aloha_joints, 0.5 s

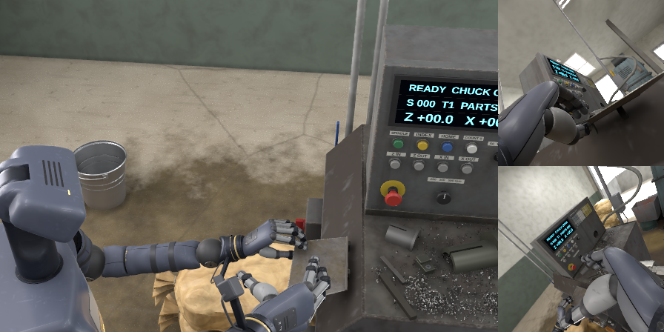R joints 53 59 11 129 -87 80 -86, 403 -217 1510, 21 93 -30, 98 -21 6, 96, tips 15 -12 123, 21 106 124, 4 106 125, -13 107 122, -28 104 102. L joints 10 26 -20 98 -165 -11 -166, 621 152 1126, 86 -40 -31, -29 13 -95, 14, tips 15 -32 125, 21 -60 126, 4 -61 125, -12 -61 122, -28 -63 109. Torso joints 854. Camera 100 -893 2308, 28 73 -62, 93 -36 -1
[0.171, 0.454, -0.351, 1.719, -2.880, -0.191, -2.903, 0.14, 0.015, -0.032, 0.125, 0.021, -0.060, 0.126, 0.004, -0.061, 0.125, -0.012, -0.061, 0.122, -0.028, -0.063, 0.109, 0.927, 1.024, 0.189, 2.248, -1.521, 1.392, -1.499, 1.00, 0.015, -0.012, 0.123, 0.021, 0.106, 0.124, 0.004, 0.106, 0.125, -0.013, 0.107, 0.122, -0.028, 0.104, 0.102, 0.854]

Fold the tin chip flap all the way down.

[0.251, 0.327, -0.461, 1.270, -2.818, -0.729, -2.980, 0.12, 0.014, -0.035, 0.125, 0.021, -0.060, 0.126, 0.004, -0.061, 0.125, -0.012, -0.061, 0.122, -0.028, -0.063, 0.109, 0.923, 1.024, 0.193, 2.251, -1.522, 1.392, -1.499, 1.00, 0.015, -0.012, 0.123, 0.021, 0.106, 0.124, 0.004, 0.106, 0.125, -0.013, 0.107, 0.122, -0.028, 0.104, 0.102, 0.854]
